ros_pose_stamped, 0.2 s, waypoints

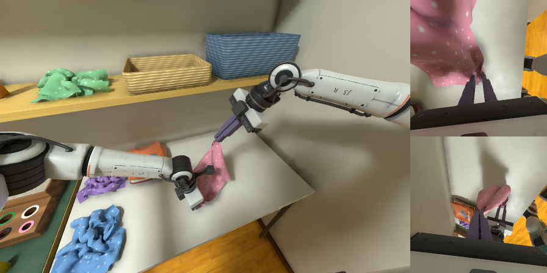R 504 -143 1061, 24 47 -85, -93 -14 -34, 3. L 410 -33 805, 5 -13 -99, -95 -31 -1, 20. Base. Head -12 40. Camera 153 -17 1377, 75 -16 -64, -21 -98 0
right_pose: {position: {x: 0.5036, y: -0.1430, z: 1.0612}, orientation: {x: -0.752, y: 0.598, z: 0.057, w: 0.271}}
right_gripper: {position: 0.0026}
left_pose: {position: {x: 0.4101, y: -0.0333, z: 0.8048}, orientation: {x: 0.807, y: -0.587, z: 0.060, w: 0.037}}
left_gripper: {position: 0.0196}
base: {forward: 0.0000, left: 0.0000, turn_left: 0.000}
head: {pan: -0.208, tilt: 0.700}

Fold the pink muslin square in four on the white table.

right_pose: {position: {x: 0.5040, y: -0.1431, z: 1.0610}, orientation: {x: -0.752, y: 0.598, z: 0.057, w: 0.271}}
right_gripper: {position: 0.0046}
left_pose: {position: {x: 0.4079, y: -0.0329, z: 0.8007}, orientation: {x: 0.807, y: -0.586, z: 0.057, w: 0.040}}
left_gripper: {position: 0.0192}
base: {forward: 0.0001, left: 0.0000, turn_left: 0.000}
